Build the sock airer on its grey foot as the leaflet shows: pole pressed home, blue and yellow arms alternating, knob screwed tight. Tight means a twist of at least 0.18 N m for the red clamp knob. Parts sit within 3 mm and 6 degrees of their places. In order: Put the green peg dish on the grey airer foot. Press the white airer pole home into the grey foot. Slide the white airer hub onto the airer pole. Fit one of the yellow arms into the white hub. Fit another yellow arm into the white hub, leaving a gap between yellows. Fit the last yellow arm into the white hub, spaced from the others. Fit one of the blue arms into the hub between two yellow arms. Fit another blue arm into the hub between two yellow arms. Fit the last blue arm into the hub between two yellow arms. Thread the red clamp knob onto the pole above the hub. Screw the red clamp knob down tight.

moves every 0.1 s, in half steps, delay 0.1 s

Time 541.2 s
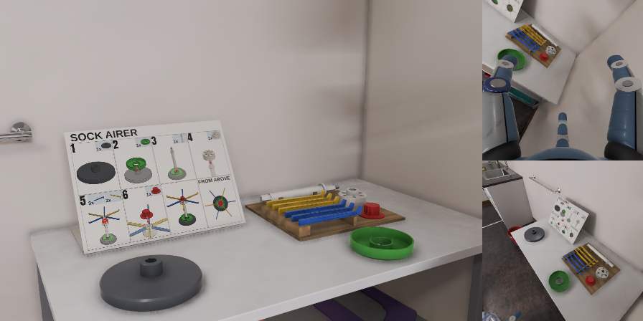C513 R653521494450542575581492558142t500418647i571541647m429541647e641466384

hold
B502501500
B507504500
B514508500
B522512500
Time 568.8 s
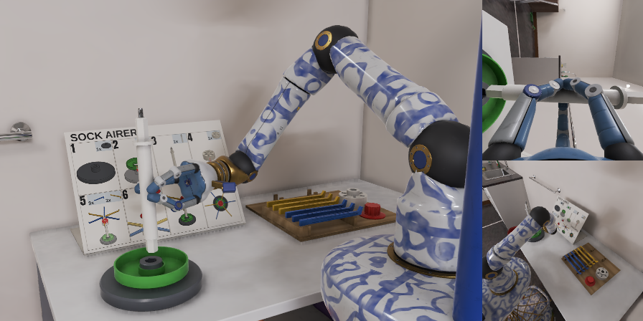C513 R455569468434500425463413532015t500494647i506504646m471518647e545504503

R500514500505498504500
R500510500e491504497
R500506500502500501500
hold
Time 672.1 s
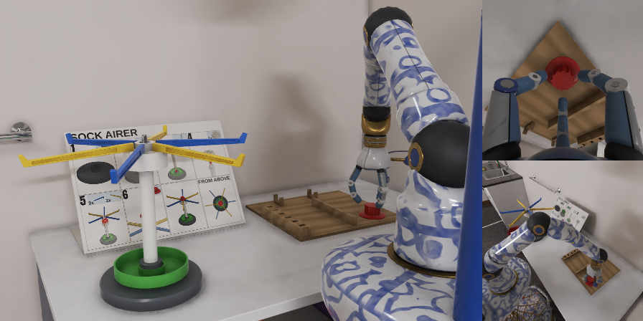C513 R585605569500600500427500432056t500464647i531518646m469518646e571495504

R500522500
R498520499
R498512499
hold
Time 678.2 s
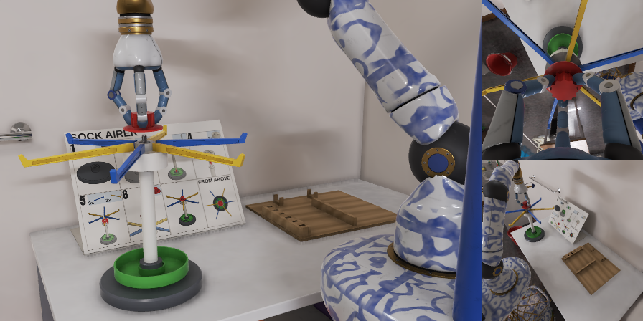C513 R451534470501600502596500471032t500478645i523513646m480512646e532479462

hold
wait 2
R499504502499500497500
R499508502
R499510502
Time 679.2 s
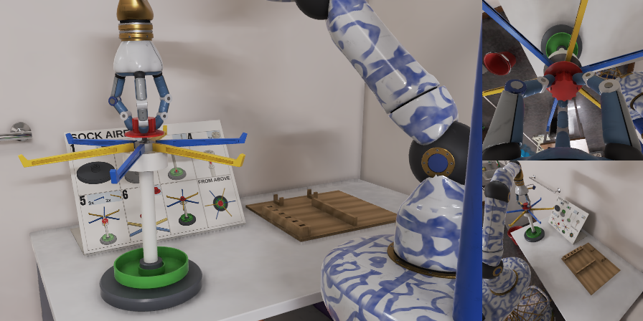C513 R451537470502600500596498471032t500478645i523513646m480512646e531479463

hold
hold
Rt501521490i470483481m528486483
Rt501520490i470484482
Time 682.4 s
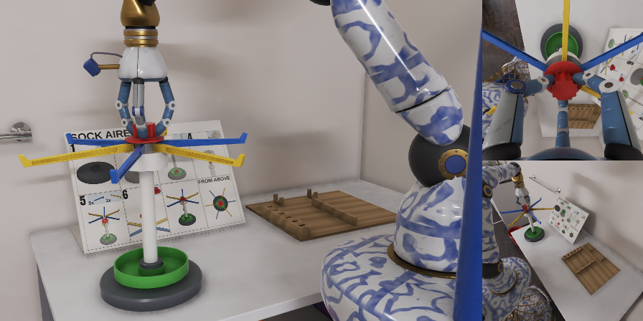C513 R452539470499600501509499600032t500477646i523513646m480513646e531475445

R498500499502612501500t501518492
R500500500502612501500t501518492i471487483
R499500502502612501500t501518492m524487486
R497500501500608500500t501518492
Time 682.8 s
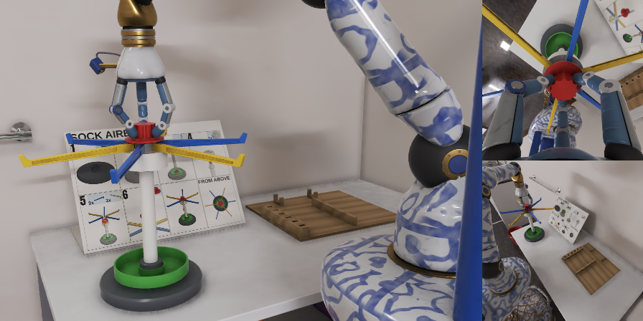C513 R452539470501600501580498560032t500477646i523513646m480512646e528476442

R499500502500594500500t501518492
R499500502502572501500t501518492
R499500502502538501500t501518492i471486483
R502500501500512500500t501518492
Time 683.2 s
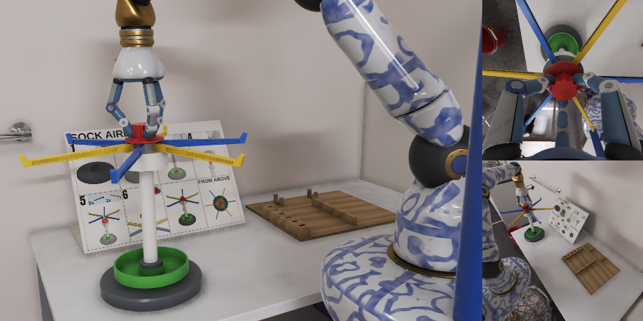C513 R451539470501600501600499502032t500477646i523513646m479512646e526478440

Rt501517492
Rt501518492
Rt501513495i477489489m519490491
Rt500505498i492496497m507497497
Rt500499500i501500500m499500500
Rt500499500i501501500m499500500
Rt500499500i501501500m499501500
Rt500498500i501501500m499501500
Rt500494500i505503500m495503500
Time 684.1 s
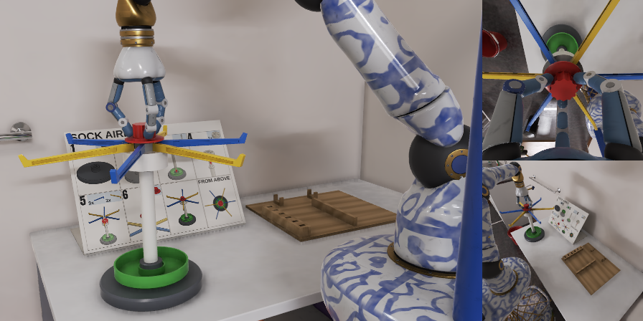C513 R451539470502600501600498500038t500474646i525514646m477513646e526478440

Rt500490500i507504500m492505500
Rt500492500i505503500m494504500
Rt500496500i502501500
R500500500500496500500
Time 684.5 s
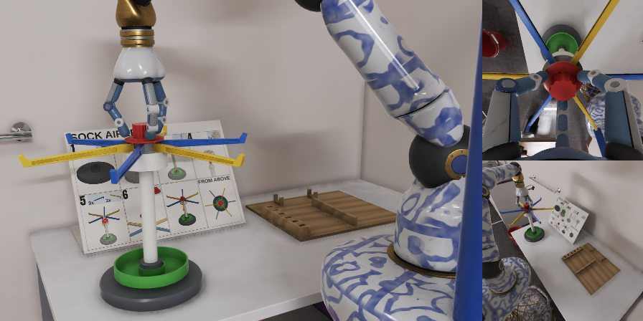C513 R452539470502600501600498500053t500465646i530517646m471517646e526478440

R500500500500470500500
R500498500500438500500
R502496501498412499500
R502496501498398499500
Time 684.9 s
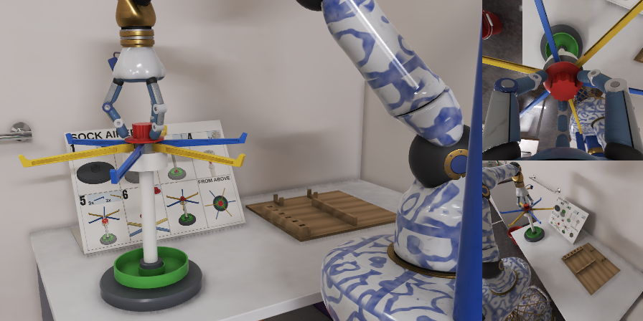C513 R451539470501600501595498531054t500465646i530517646m470518646e527477441

R502498501498392499500
R504498501498390499500
R503498503498390499500
R501498503498388499500
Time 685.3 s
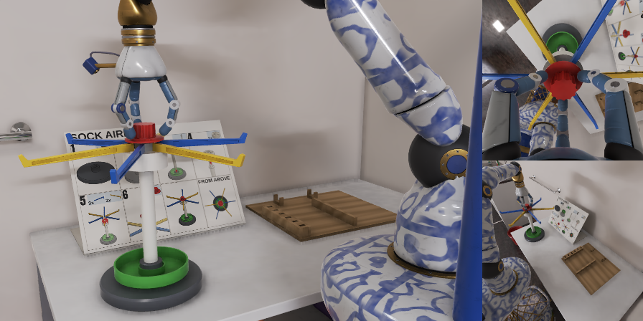C513 R452538470501600501543499590054t500465646i530517646m470518646e528476444

R499496502498390499500
R499496502500390500500
R499498502500390500500
R499500502498390499500e501500509
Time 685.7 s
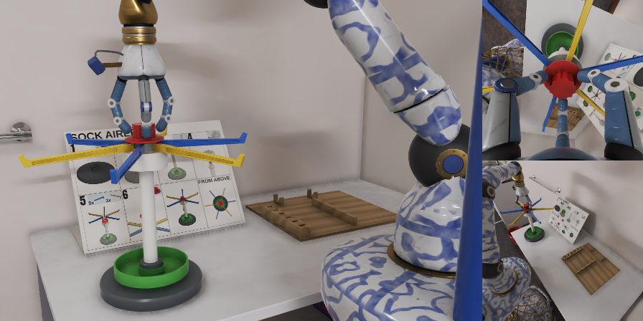C513 R452538471500600501462499593054t500465646i530517646m470518646e530476447

R499500502498388499500
R498500499500388500500
R500498500500390500500
R500498500501390498500
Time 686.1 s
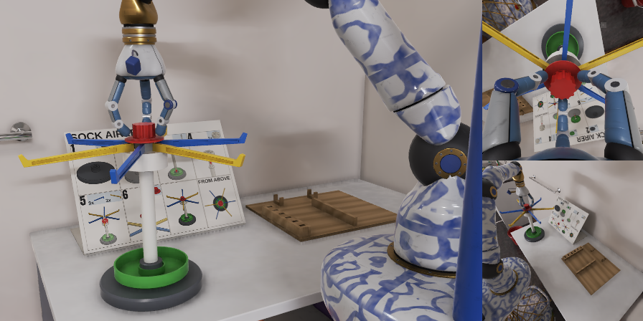C513 R452538471500600500406500534054t500465646i530517646m470518646e530476450

R498500499501390498500
R498500499500390500500
R500500500500390500500
R501500498501390498500
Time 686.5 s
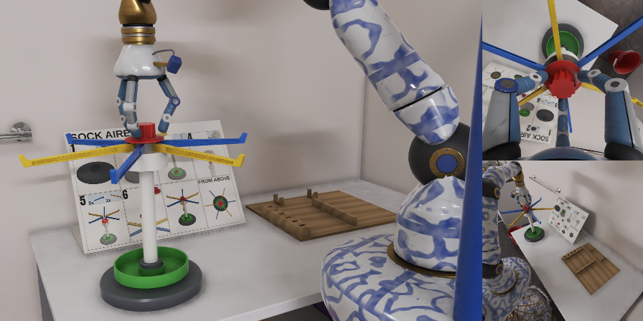C513 R451538471500600500411500454054t500465646i530517646m470518646e531476453

R501500498501390498500
R501500498498390499500
R502500501500390500500
R500500500500392500500
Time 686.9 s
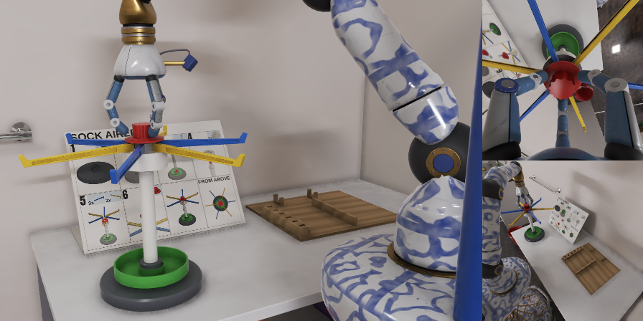C513 R452538470500600500474500403054t500465646i530517646m470518646e532477456

R501500498501408498500
R500500500500432500500
R500498500500462500500
R500498500500486500500
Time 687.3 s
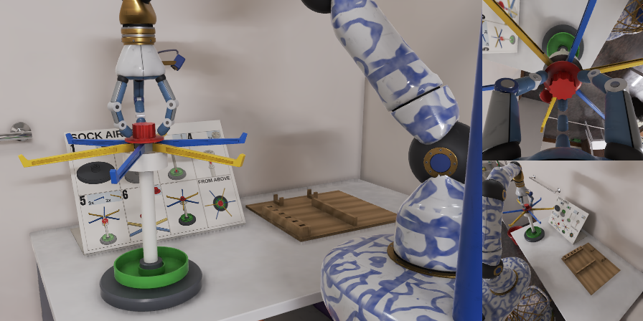C513 R451538470500600500534500406054t500465646i530517646m470518646e532477459

R500500500
hold
Rt500502500i498499500m501499500
Ri497498500m503498500
Rt500508498i490494497m510494497
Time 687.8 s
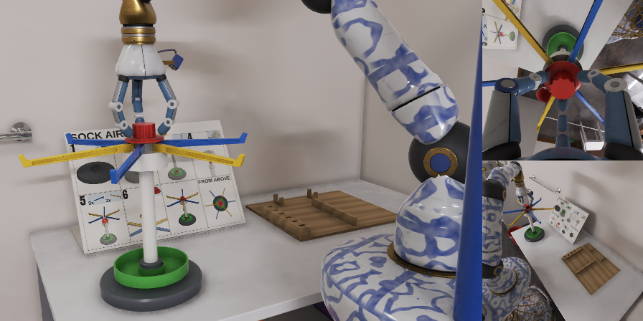C513 R451538470500600500537500407052t500466646i530517646m471517646e532477459

Rt500501500i498499500m501499500
R501500498t500507499i492496498m507496498
Rt500513496i485492494m514492494
Rt500522491i475486487m525485487
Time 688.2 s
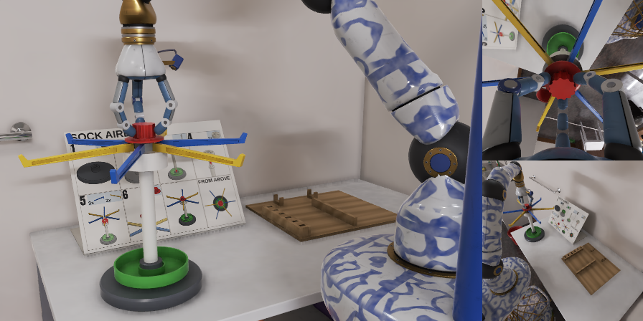C513 R452538470500600500537500407039t500472646i523513645m477514645e532477459

Rt500522490i474485485m525485486
R500498500500506500500
R500498500500532500500t500520491
R500500500500562500500
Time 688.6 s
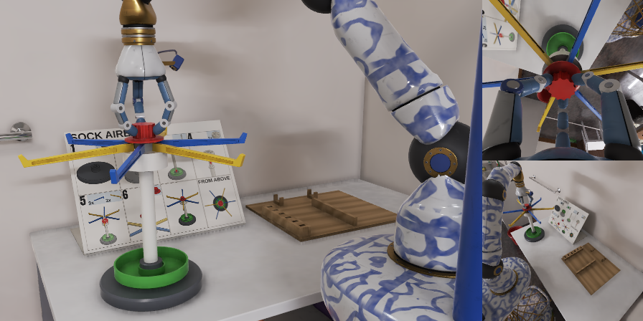C513 R452538470500600500532500405034t500474645i522512644m479513644e532477459

R500500500500588500500
R499498502500606500500
R499498502502614501500
R501498503502616501500
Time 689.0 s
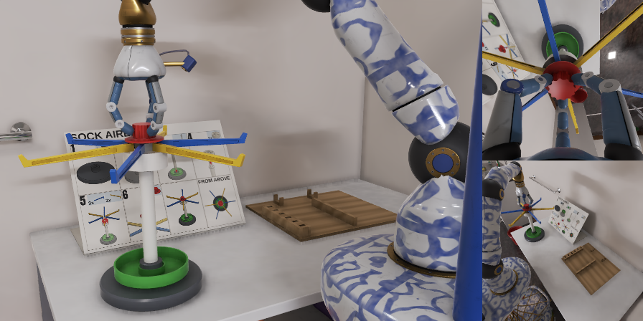C513 R451538470500600500455500411034t500474645i522512644m479513644e531477456

R501498503499614502500
R501498503499614502500
R502498501500614500500
R502498501500616500500
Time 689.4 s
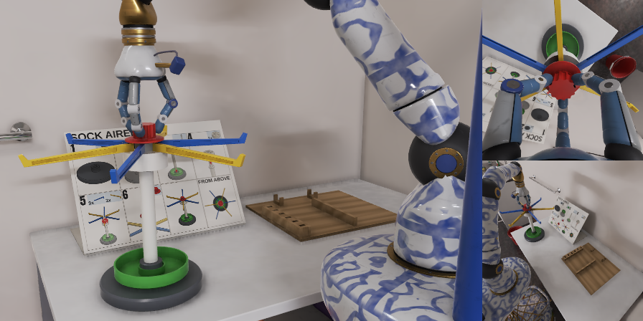C513 R451538470500600500406500466034t500474645i522512644m479513644e531476453

R504498501500616500500
R504498501500614500500
R504498501499614502500
R504498501499616502500
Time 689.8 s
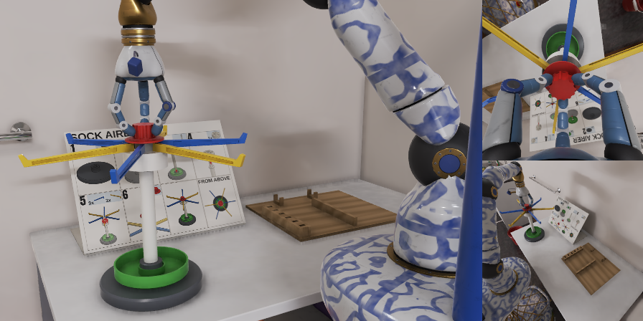C513 R451538471500600500413500549034t500474645i522512644m479513644e530476450

R503498499500616500500i474487486m523484487
R503498499500614500500
R503498499500614500500
R504498499500616500500
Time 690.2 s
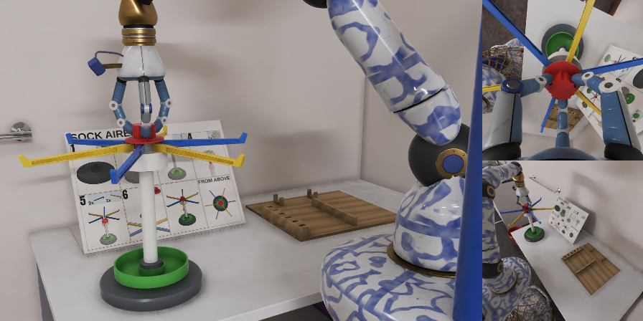C513 R452538471500600500480500598034t500474645i522512645m479513644e530476447

R503498499501616503500
R503498499501614503500
R503498499500614500500
R501498498500616500500
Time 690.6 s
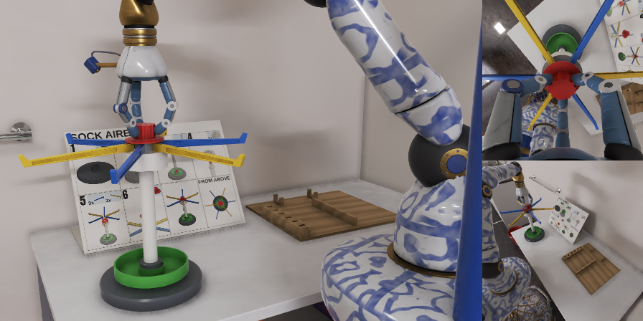C513 R452538471500600500562500579034t500474645i522512645m479512644e529476444

R501498498500614500500
R501498498499610502500e492504478
R501498498500594500500
R501498498502572501500
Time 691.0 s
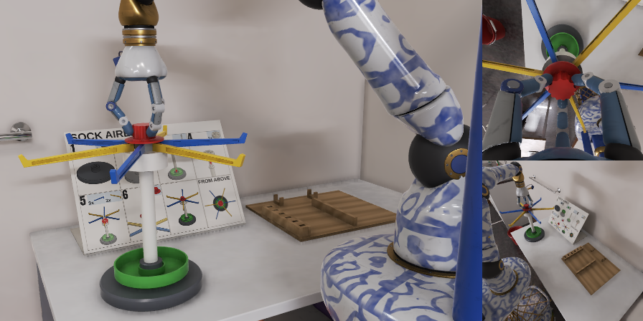C513 R452539470500600500600500507034t500474645i521512645m479512645e527477440

R501498498502540501500
hold
hold
Rt500515493i481490490m519489490
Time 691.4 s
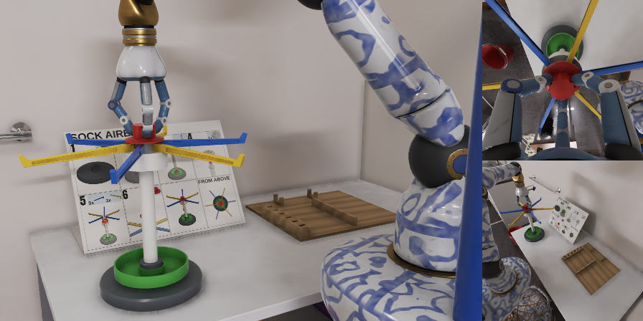C513 R452539470500600500598500482034t500474645i521512645m479512645e527477438

Rt500505498i493496497m507496497
Rt500499500i501500500m499500500
Rt500499500i501501500m499501500
Rt500499500i501501500m499501500
R500500500t500498500i501501500m498501500
Rt500496500i504503500m495503500
Rt500494501i506504501m494503501
Rt500496501m495503501
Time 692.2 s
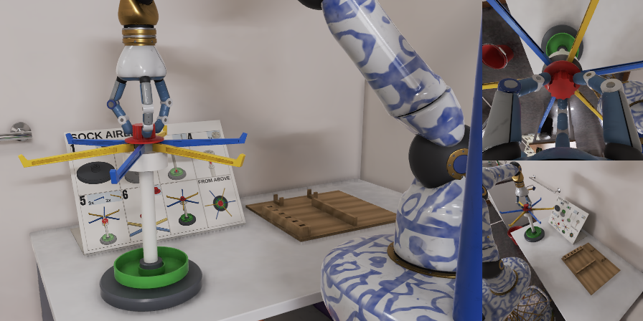C513 R452538470500600500598500482042t500470646i525514645m475514645e527477438

Rm497502501
R500500500500496500500
R499500502500470500500m499501501
R499500502500438500500t500499500
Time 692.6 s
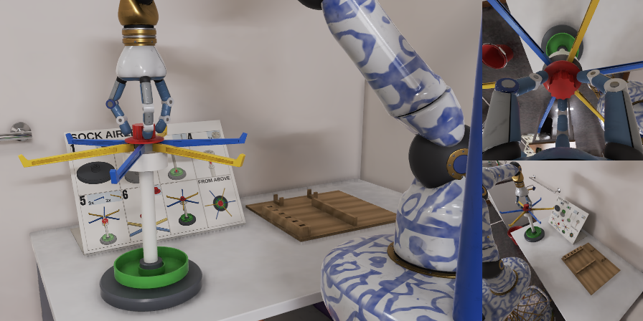C513 R452539470500600500599500484052t500466646i530517646m471517646e527477438

R501500503500412500500
R502498501500394500500
R500498500500388500500
R499498502501386498500
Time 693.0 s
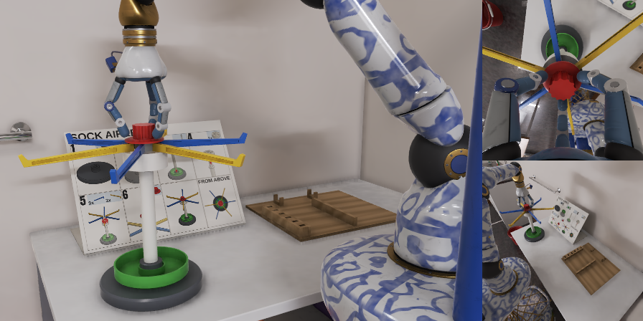C513 R452538470500600500585500553054t500465646i530517646m470518647e528476442

R499498502501386498500
R500500500498386499500
R500500500498386499500
R499498502500386500500
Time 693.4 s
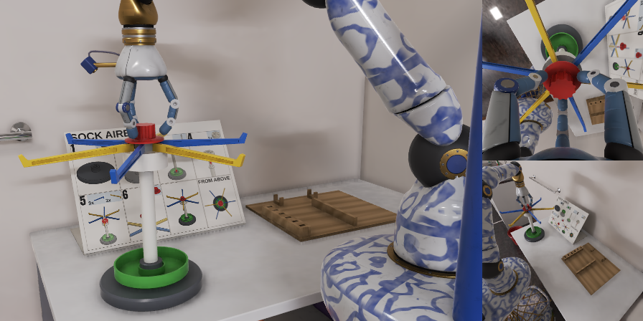C513 R452538471500600500526500596054t500465646i530517646m470518647e529476445

R500498500500386500500
R502500501501386498500
R500500500501386498500
R498500499500386500500
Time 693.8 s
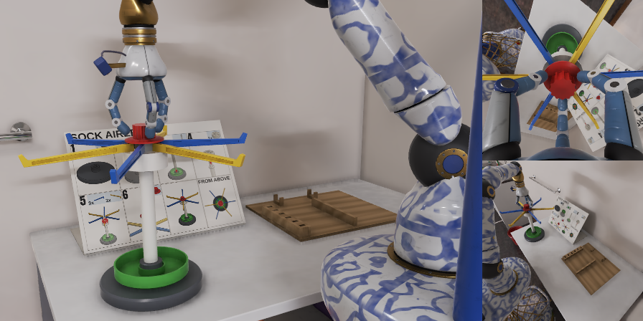C513 R452538471500600500444500583054t500465646i530517646m470518647e530476448

R497500501500386500500
R499498502501386498500
R500500500499386497500
R501500498499386497500
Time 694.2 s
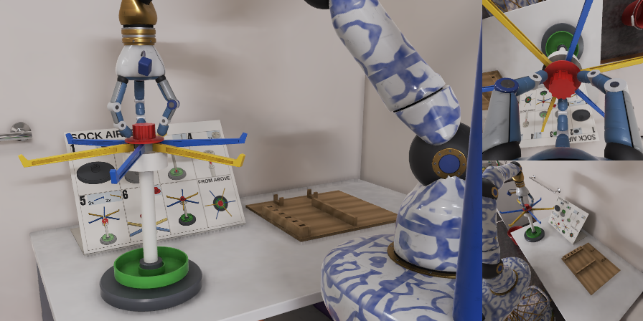C513 R451538471500600500400500501054t500465646i530517646m470518647e531476452

R501500498500386500500
R498500499500386500500
R500500500500386500500
R501500498501386498500
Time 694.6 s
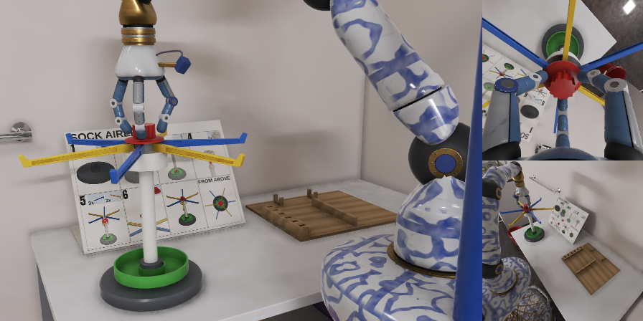C513 R451538471500600500426500433054t500465646i530517646m470518647e531476455

R501498498501386498500
R500500500500390500500
R500500500500406500500
R503498499500430500500
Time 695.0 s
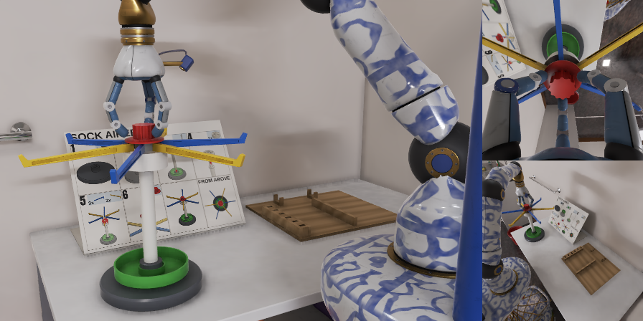C513 R451538470500600500501500400054t500465646i530517646m470518647e532477458

R501500498500462500500
R500500500500486500500
hold
hold
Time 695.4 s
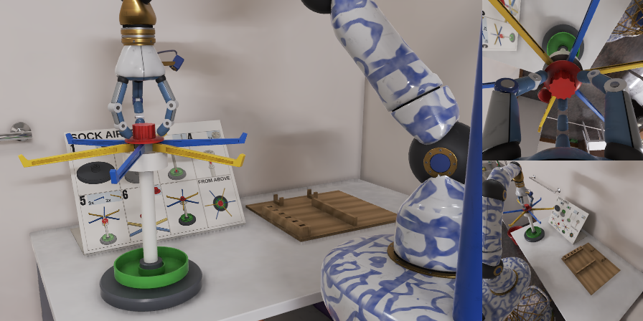C513 R451538470500600500535500406054t500465646i530517646m470518647e532477459

Rt500502500i498499500m502499500
Ri497498500m504498499
R502500501t500508498i491495498m510494497
Rt500501500i499499500m502499500
Rt500506499i493496498m507496498
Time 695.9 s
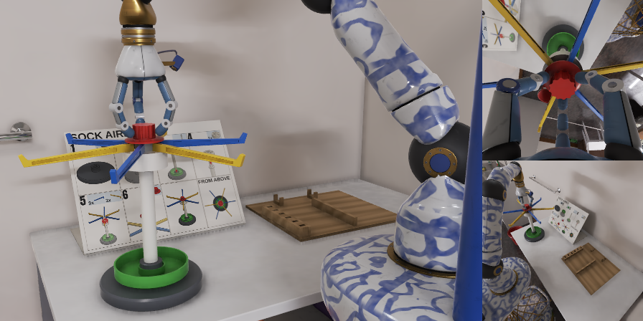C513 R452538470500600500534500406042t500469646i525515645m476514645e532477459

Rt500500501i501500501m499501501
Rt500506501i498499501m502498501
Rt500503501i503501501m497501501
Rt500504501m498501501
Rt500506497i492495497m508495497
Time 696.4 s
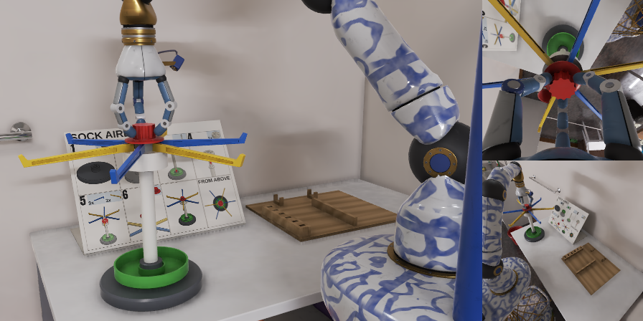C513 R452538470500600500534500406040t500473647i525514646m476514646e532477459

Rt500516493i479488491m521488491
Rt500524487i470483482m530483482
R500498500500506500500i472484483
R500498500500532500500m526485484
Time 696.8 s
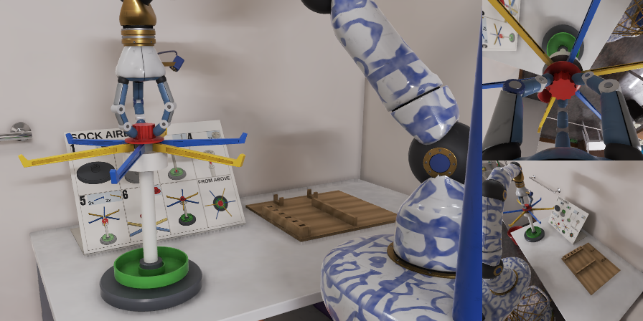C513 R451539470500600500534500406033t500475646i522512645m479512645e532477459

R500498500500562500500t500522489
R500498500502588501500
R500498500502606501500
R502498501499614502500
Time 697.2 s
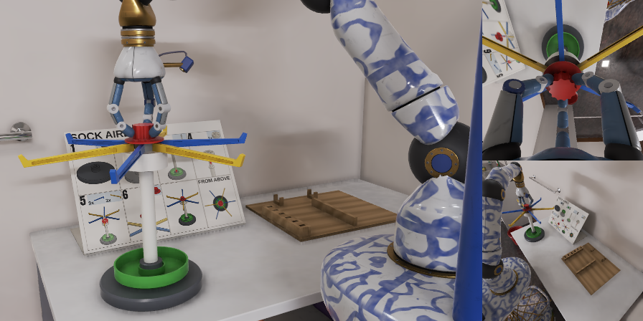C513 R451539470500600500483500401033t500475646i522512645m480512645e532477458

R502498501499616502500
R500498500500614500500
R500498500500614500500
R502498501502614501500
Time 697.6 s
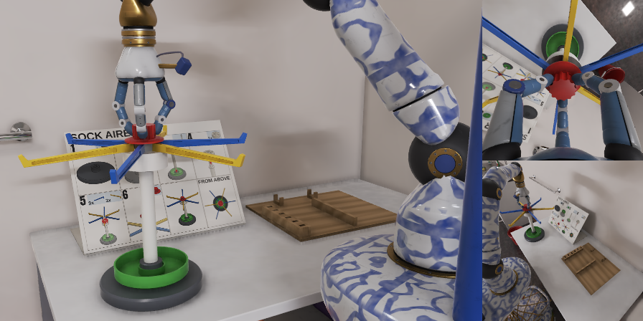C513 R451539471500600499414500449033t500475646i522512645m480512645e531476454

R502498501502616501500
R502498501500616500500
R502496501500614500500
R502496501500614500500i473483484m525484484
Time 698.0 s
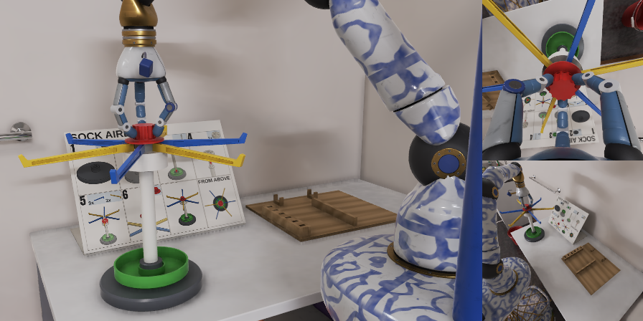C513 R452539471500600500405500532033t500475646i522512645m480512645e531476451

R502498501500616500500
R502498501500616500500
R503496499500614500500
R503496499500614500500
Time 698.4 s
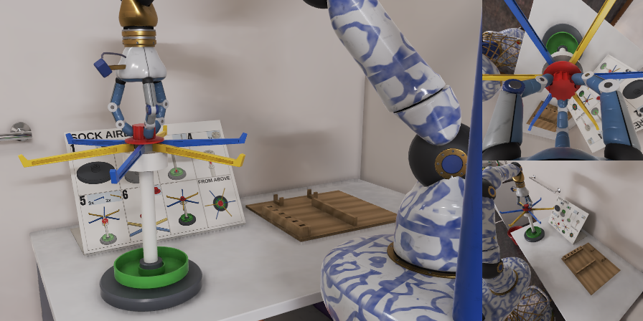C513 R452539471500600500463500593033t500475646i522512645m479512645e530476448

R503496499502616501500
R501496498502616501500
R501496498499614502500e494502479
R500496500499614502500
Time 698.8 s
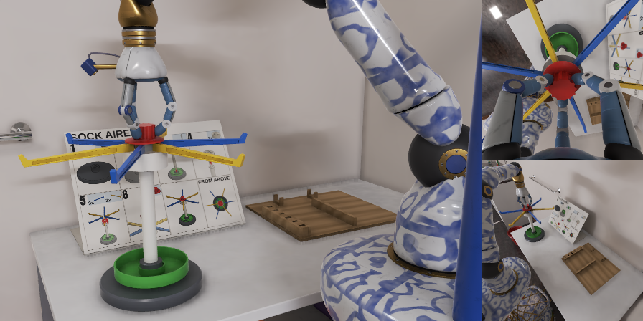C513 R452539470500600500546500589033t500475646i522512645m479512645e529476445

R501496498500614500500
R501496498500616500500
R501496498499612502500
R502496501501594503500
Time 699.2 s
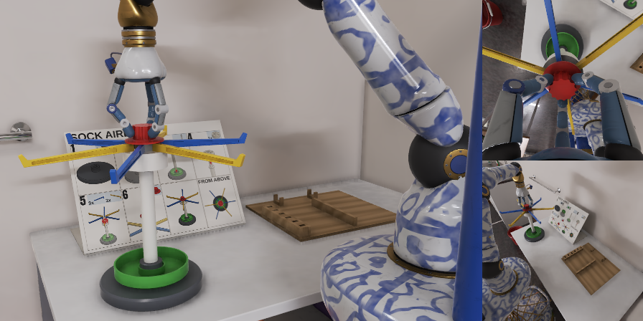C513 R452539470500600500599500513033t500475646i522512645m479512645e527477440

R502496501500570500500i473483484m525483484
R500496500500540500500
hold
hold
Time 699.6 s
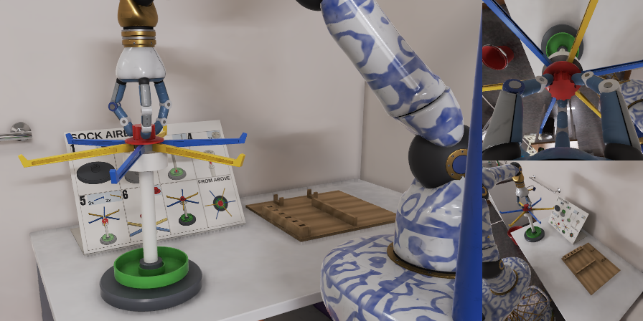C513 R452539470500600500598500480033t500475646i522512645m479511645e527477439

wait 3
R502494501
R502492501
hold
Ri474482483m525483484
hold
Rt500517493i480486489m519487489
Rt500506498i493495497m507495497
Rt500499500i500501500m500501500
Ri501501500m499501500
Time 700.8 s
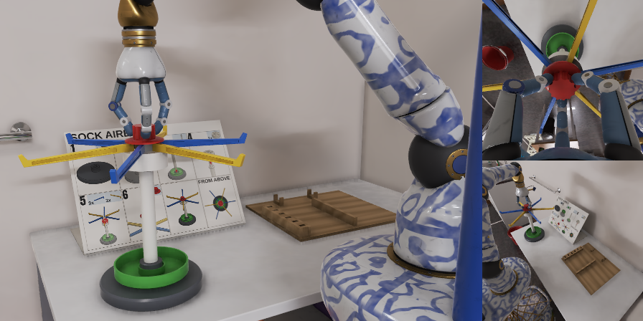C513 R452539470500600500598500480034t500474646i522512645m479511645e527477439

Rt500499500i501501500m499501500
Rt500499499i501501499m499501499
Rt500495500i504503500m495503500
Rt500493499i506503500m493504500
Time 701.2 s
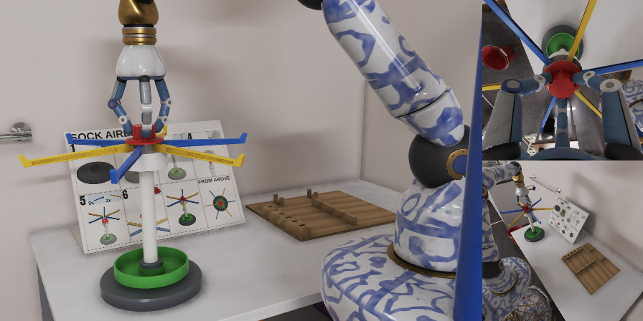C513 R452538470500600500598500480040t500471646i524514645m476513646e527477439

Rt500494500i505503501m494504501
Rt500497500
R500500500500496500500
R500502500500470500500
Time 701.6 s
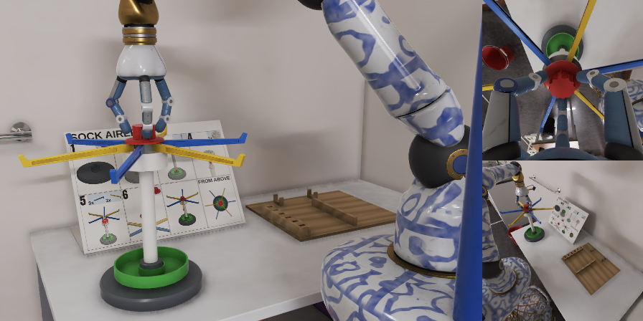C513 R452538470500600500598500480053t500465646i529517646m470517646e527477439

R500502500500438500500i501501500
R499500502500412500500
R501498503501394498500
R502498501501386498500
